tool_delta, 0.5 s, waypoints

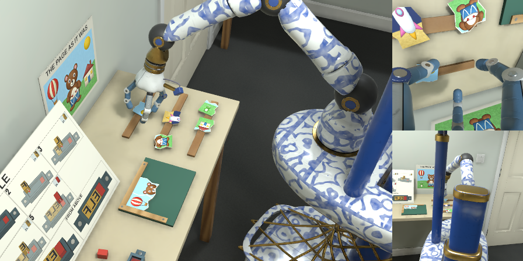R -102 1091 1120, -22 96 -17, -78 -28 -56, 68, tips 0 -42 146, 37 21 146, -36 21 146. Camera 1164, 4 72 69, 100 -5 0

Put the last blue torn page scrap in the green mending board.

R447467514531502473499t500499500i500500500m499500500
